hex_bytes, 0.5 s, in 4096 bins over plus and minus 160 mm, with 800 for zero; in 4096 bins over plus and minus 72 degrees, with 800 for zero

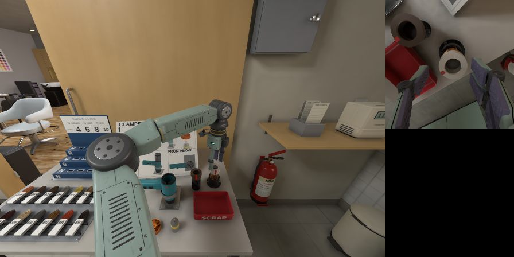R 101 384 467, 0 100 0, 56 0 83, 65. Camera 1316, 0 42 91, 100 0 0

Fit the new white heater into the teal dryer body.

7FD82886C80080080075B
